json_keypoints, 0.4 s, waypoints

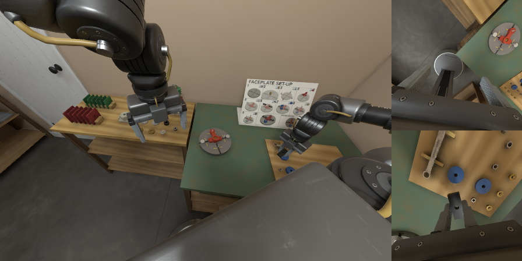R 266 -584 99, 0 0 -100, -99 -15 0, 24. L 384 -45 389, 0 0 -100, 0 -100 0, 110. Base. Camera 121 -32 674, 60 -26 -76, -40 -92 0
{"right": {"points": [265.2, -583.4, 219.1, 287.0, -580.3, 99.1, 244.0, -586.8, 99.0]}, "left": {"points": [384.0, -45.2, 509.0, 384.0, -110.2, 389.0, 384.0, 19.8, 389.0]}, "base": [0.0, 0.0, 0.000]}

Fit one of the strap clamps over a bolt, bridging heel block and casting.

{"right": {"points": [391.1, -484.9, 219.0, 401.6, -484.2, 99.0, 381.2, -483.9, 99.0]}, "left": {"points": [384.1, -44.8, 508.8, 384.1, -109.9, 388.8, 384.0, 20.1, 388.8]}}
